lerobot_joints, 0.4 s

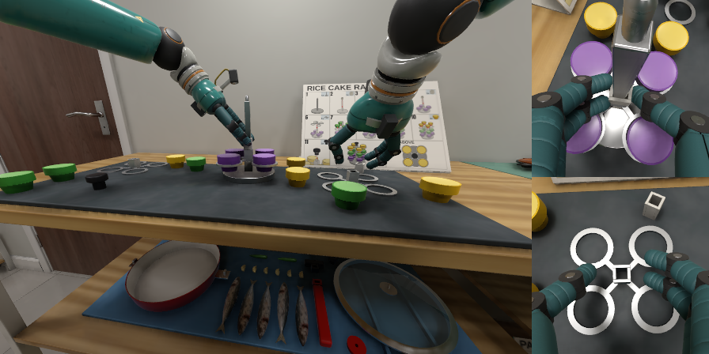R joints 135 72 -123 127 -127 62 20, 541 -239 67, 61 -16 -78, -24 -97 1, 44, tips 0 -31 145, 12 30 146, -12 30 147. L joints 110 44 -81 61 -49 63 -149, 628 -8 102, -1 -65 -76, -100 1 1, 16, tips 0 17 145, 12 -15 146, -12 -17 146. Torso joints 418. Camera 194 -10 143, 95 -10 -30, -11 -99 0
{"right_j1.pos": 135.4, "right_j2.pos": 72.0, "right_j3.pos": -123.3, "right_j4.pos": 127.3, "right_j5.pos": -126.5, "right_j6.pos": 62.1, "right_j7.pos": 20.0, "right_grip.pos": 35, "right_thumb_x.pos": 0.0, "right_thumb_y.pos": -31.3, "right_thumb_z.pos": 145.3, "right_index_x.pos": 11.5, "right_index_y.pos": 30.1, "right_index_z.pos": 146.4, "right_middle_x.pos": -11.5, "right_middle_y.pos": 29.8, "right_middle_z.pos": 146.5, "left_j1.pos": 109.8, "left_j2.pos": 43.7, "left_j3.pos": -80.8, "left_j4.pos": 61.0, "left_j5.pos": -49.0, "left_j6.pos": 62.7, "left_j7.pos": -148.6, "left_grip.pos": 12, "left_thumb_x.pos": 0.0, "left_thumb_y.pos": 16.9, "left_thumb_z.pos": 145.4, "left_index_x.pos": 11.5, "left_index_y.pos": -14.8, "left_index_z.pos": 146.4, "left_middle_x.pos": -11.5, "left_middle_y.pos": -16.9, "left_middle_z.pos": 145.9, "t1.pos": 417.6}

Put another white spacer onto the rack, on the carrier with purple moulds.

{"right_j1.pos": 135.2, "right_j2.pos": 71.9, "right_j3.pos": -123.3, "right_j4.pos": 127.3, "right_j5.pos": -126.7, "right_j6.pos": 62.1, "right_j7.pos": 20.1, "right_grip.pos": 31, "right_thumb_x.pos": 0.0, "right_thumb_y.pos": -27.3, "right_thumb_z.pos": 145.3, "right_index_x.pos": 11.5, "right_index_y.pos": 26.1, "right_index_z.pos": 146.4, "right_middle_x.pos": -11.5, "right_middle_y.pos": 25.8, "right_middle_z.pos": 146.5, "left_j1.pos": 109.8, "left_j2.pos": 43.7, "left_j3.pos": -80.8, "left_j4.pos": 61.1, "left_j5.pos": -49.1, "left_j6.pos": 62.7, "left_j7.pos": -148.6, "left_grip.pos": 1, "left_thumb_x.pos": 0.0, "left_thumb_y.pos": 9.2, "left_thumb_z.pos": 142.6, "left_index_x.pos": 11.5, "left_index_y.pos": -8.8, "left_index_z.pos": 144.4, "left_middle_x.pos": -11.5, "left_middle_y.pos": -13.9, "left_middle_z.pos": 144.9, "t1.pos": 417.5}
